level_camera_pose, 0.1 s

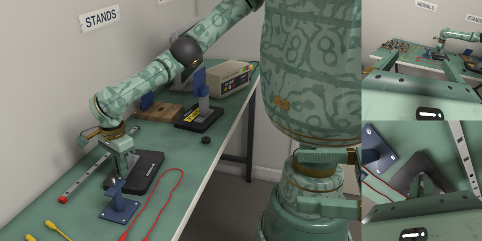R -206 532 716, 1 100 0, -70 1 71, 10. L 167 310 375, -94 12 32, 32 2 95, 110. Base. Camera 567, -3 47 88, 100 7 0
R449633429501600500430501571010 L542578344406512532532502595110 B500500500

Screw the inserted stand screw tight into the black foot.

R448633429501600500436501577020
